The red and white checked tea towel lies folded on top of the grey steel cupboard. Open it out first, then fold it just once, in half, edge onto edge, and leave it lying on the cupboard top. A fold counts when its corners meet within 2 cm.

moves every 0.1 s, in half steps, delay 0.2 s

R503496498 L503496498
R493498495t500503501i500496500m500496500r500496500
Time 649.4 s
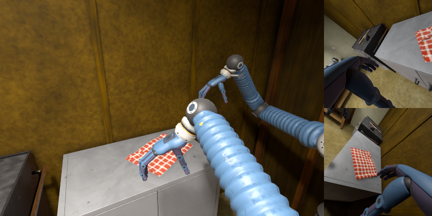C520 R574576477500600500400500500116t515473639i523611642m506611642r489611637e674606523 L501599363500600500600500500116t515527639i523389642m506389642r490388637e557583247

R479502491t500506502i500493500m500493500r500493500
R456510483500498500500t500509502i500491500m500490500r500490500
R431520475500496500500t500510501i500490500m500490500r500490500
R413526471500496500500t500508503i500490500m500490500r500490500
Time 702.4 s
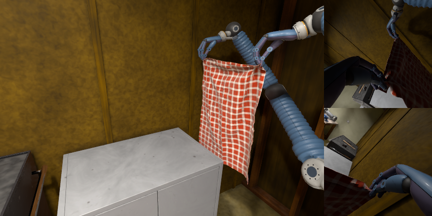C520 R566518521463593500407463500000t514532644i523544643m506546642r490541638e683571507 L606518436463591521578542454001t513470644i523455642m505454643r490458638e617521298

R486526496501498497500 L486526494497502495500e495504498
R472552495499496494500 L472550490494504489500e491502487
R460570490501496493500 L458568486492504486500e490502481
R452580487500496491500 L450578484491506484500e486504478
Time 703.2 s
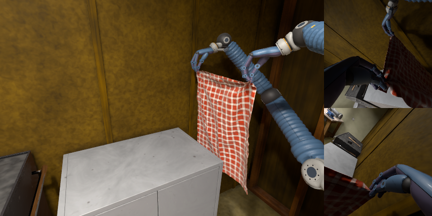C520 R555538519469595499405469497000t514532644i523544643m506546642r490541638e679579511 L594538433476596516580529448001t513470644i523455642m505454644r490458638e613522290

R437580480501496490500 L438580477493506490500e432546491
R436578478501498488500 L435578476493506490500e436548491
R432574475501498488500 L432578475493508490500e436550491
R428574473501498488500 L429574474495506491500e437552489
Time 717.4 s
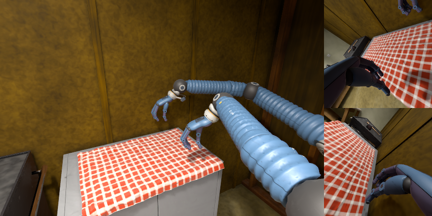C520 R502609498490600499402490484037t515515644i523567643m506567642r489568638e651571516 L538609419498600500600502495036t515484644i523433642m506433642r490432638e562562292

R580538540501496490500 L581538542501478497500e517518580
R571534533501496490500 L569532537499480498500
R554522522 L551524526499484498500
R535514513502498495500 L534516515499490498500
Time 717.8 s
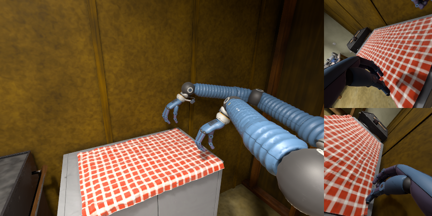C520 R520618507498600500402498481037t515515644i523567643m506567642r489568638e664584521 L556618428500600500599500512036t515484644i523433642m506433642r490432638e566559306

L516504505
hold
hold
hold
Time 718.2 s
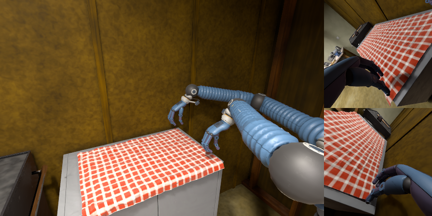C520 R528623511502600500402502479037t515515644i523567643m506567642r489568638e669590522 L563623433501600500598499521036t515484644i523433642m506433642r490432638e568561314

hold
R502496499
hold
L501498497
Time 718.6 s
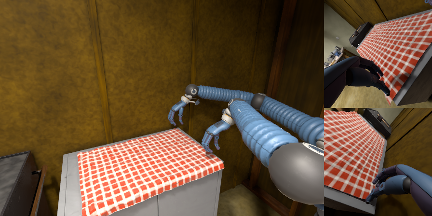C520 R528622511502600500402502479037t515515644i523567643m506567642r489568638e669590522 L564622433501600500598499520036t515484644i523433642m506433642r490432638e568561314

hold
R503494498
hold
hold
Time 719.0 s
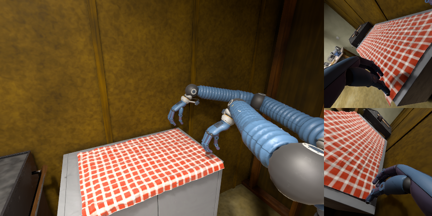C520 R528622511502600500402502479037t515515644i523567643m506567642r489568638e669590522 L563623433501600500598499520036t515484644i523433642m506433642r490432638e568561314

L499510489502498499500
L494524481
L492542477503500496500
L494548481e488534495
R503496496 L498542488e494524501
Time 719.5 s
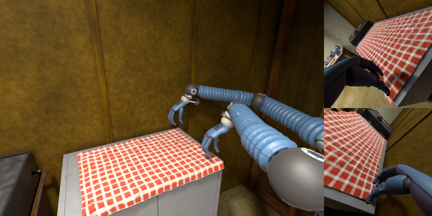C520 R528622511502600500402502479037t515515644i523567643m506567642r489568638e669590522 L562628430502600501598497521036t515484644i523433642m506433642r490432638e566565311

L502528495
L503522498
L502518499
L501508497
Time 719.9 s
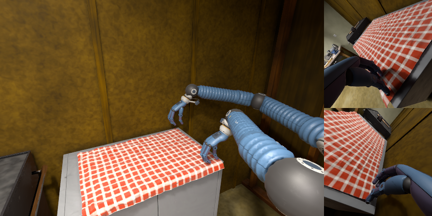C520 R528622511502600500402502479037t515515644i523567643m506567642r489568638e669590522 L562635429503600501598497521036t515484644i523433642m506433642r490432638e565568310

hold
hold
hold
hold
Lt500499500
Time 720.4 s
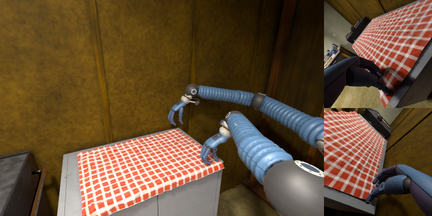C520 R528623511502600500402502479037t515515644i523567643m506567642r489568638e669590522 L562637429504600501598496521037t515485644i523433642m506433642r490432638e564569310

L499500503
L494500510
L490500519
L487498526t501499500
L486498528
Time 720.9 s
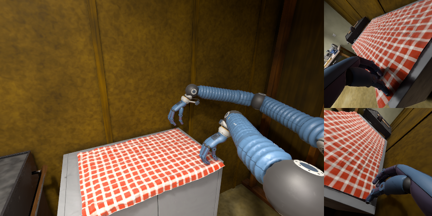C520 R528622511502600500402502479037t515515644i523567643m506567642r489568638e669590522 L561637430504600501598496521037t514485644i523433642m506433642r490432638e565570311

L489498525t501499500
L493496516
hold
Lt501499500
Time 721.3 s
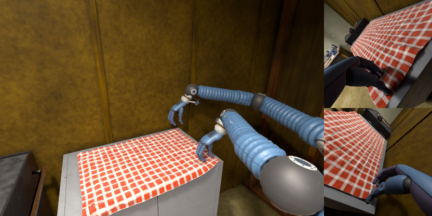C520 R528623511502600500402502479037t515515644i523567643m506567642r489568638e669590522 L557637436504600501598496521036t514484644i523433642m506433642r490432638e566571316

hold
Lt501500500
L502496499
L502482499
L504468495e507488508
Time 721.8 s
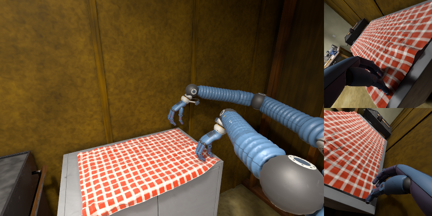C520 R528622511502600500402502479037t515515644i523567643m506567642r489568638e669590522 L557637436503600501598497521036t515484644i523433642m506433642r490432638e567571317

L514454480t500501500e504476495
L526452465e499478482
L527460462e498480480
L525486467
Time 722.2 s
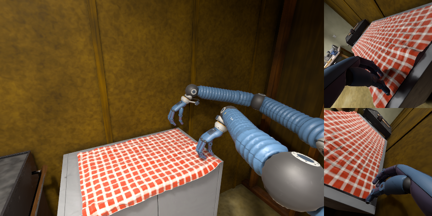C520 R528623511502600500402502479037t515515644i523567643m506567642r489568638e669590522 L559631434503600501598497521036t515484644i523433642m506433642r490432638e567565313

L513494481
L505496493
R502496499
hold
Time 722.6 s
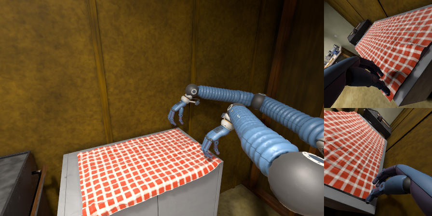C520 R528622511502600500402502479037t515515644i523567643m506567642r489568638e669590522 L563628429503600501598497521036t515484644i523433642m506433642r490432638e566564310

hold
hold
hold
hold
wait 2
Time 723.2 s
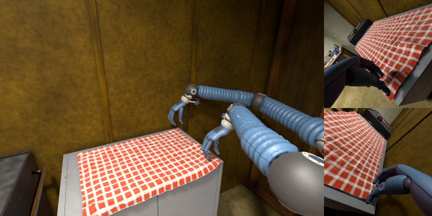C520 R528622511502600500402502479037t515515644i523567643m506567642r489568638e669590522 L563627429503600501598497521036t515484644i523433642m506433642r490432638e566564310

R494504501 L502500495
R486514503502500499500 L501502493501500497500
R479528507503500496500 L500512491
R477538508502500495500 L500520488501500497500
R482540505 L501524490
R492534502 L502520495
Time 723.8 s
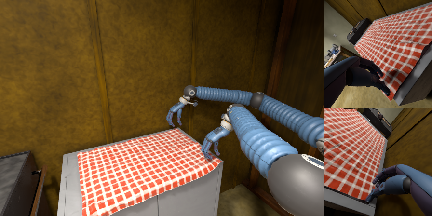C520 R525626512503600501402503479037t515515644i523567643m506567642r489568638e667587521 L562629428504600501598495521036t515484644i523433642m506433642r490432638e565565309

R500526500 L503518498
R502518499 L503516498
R503512496 L503516496
R503512496 L501514497
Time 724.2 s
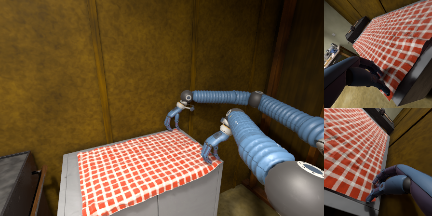C520 R522634514505600501402505479037t515515644i523567643m506567642r489568638e664586521 L562634427505600501598495521036t515484644i523433642m506433642r490432638e564569308

hold
hold
Ri500501500 Lt499500500i500499501
Rt499500500
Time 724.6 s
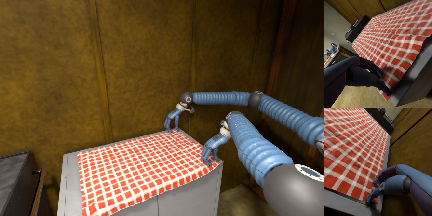C520 R522637513505600501402505479037t515515644i523567642m506567642r489568638e664586521 L562637427505600501598495521036t515485644i523434642m506433642r490432638e564570308

Ri499501500 Li500498501
Rt500504500i500497500m500497500r500496500 Lt500496500i500502500m500503500r500504500
R503498498t500505500i500496500m500495500r500495500 Lt500495500i500504500m500504500r500505500
Rt500505500i500496500r500495500 Lt500495500m500505500r500505500
Rt500505500i500496500m500495500r500495500 L503500498501500497500t500495500i500504500m500504500r500505500
R502496499501500497500t500505500i500496500m500495500r500495500 Lt500495500i500504500m500504500r500505500
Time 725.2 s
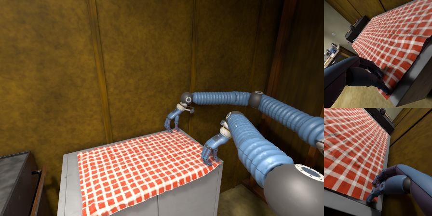C520 R522637513505600501402505479030t515519644i523564642m506563642r489564638e664587521 L562637427505600501598495521029t515481644i523437642m506436642r490436638e564570308

Rt500505500i500496500m500495500r500495500 Lt500495500m500504501r500505500
R501498497501500497500t500505500i500496500m500495500r500495500 L501498497499500498500t500495500i500503501m500504501r500505500
Rt500505500i500496500m500495500r500495500 Lt500495500i500503501m500505500r500505500
Rt500505499i500496500m500495500r500495500 L502500499501500497500t500495500i500504501m500505500r500505500
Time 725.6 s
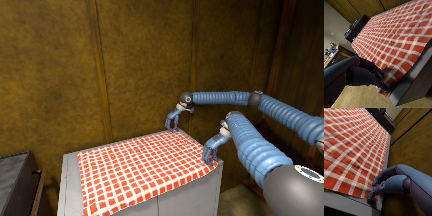C520 R522637514506600501402506479019t515524644i523559642m506558642r489557638e663586521 L562637427506600502598494521020t514477644i523442642m506442642r490443638e563571308

R503496498501500497500t500505499i500496500m500495500r500495500 Lt500495500i500505500m500505500r500505500
Rt500505499i500496500m500496500r500495500 Lt501495500i500505500m500505500r500505500
Rt500505499i500496500m500496500r500495500 Li500505500m500505500r500506500
Rt500505499i500495500m500495500r500495500 Lt500496499i500505500m500505500r500506500
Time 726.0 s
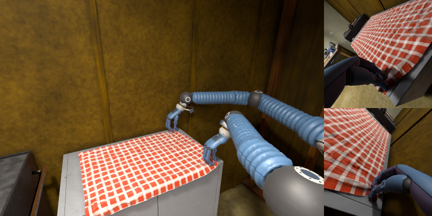C520 R522637513507600502402507479008t515530644i523554642m506552642r489551638e663585521 L562637427508600502597492521010t514472644i523447642m506448642r490448638e563571308

Rt500505499i500495500m500495500r500495500 Lt500496499i500505500m500505500r500506500
Rt500499500i500494500m500495500r500495500 Lt500495500i500505500m500505500
Ri499493499m500499499 Lt500499500i500503500m500506500
Ri499493499 Lt501494500i499503499m500502499
